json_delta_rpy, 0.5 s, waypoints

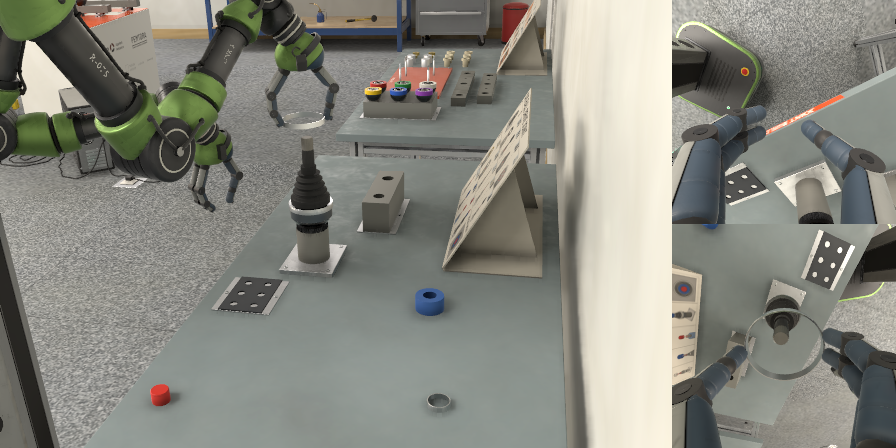R 505 96 315, 0 0 -100, -100 7 0, 77, tips 0 -47 145, 12 46 146, -12 47 146. L 341 257 103, 0 0 -100, 90 45 0, 36, tips 0 27 145, 12 -26 147, -12 -26 147. Base. Camera 223 -1251 706, 22 88 -41, 96 -26 -5

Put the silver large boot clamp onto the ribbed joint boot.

{"right": {"position": {"x": 3.1, "y": 3.3, "z": -1.9}, "rotation": {"roll": -0.2, "pitch": 0.3, "yaw": 0.0}, "grip": 0.49, "thumb": {"thumb_x": 0.0, "thumb_y": 5.0, "thumb_z": 0.0}, "index": {"index_x": 0.0, "index_y": -4.8, "index_z": 0.0}, "middle": {"middle_x": 0.0, "middle_y": -4.6, "middle_z": 0.0}}, "left": {"position": {"x": 2.2, "y": 2.6, "z": -1.7}, "rotation": {"roll": -0.2, "pitch": 0.3, "yaw": 0.0}, "thumb": {"thumb_x": 0.0, "thumb_y": -0.1, "thumb_z": -0.1}, "index": {"index_x": 0.0, "index_y": 0.7, "index_z": 0.2}, "middle": {"middle_x": 0.0, "middle_y": -0.1, "middle_z": -0.1}}, "base": {"forward": 0.9, "left": 1.0, "turn_left": 0.0}}
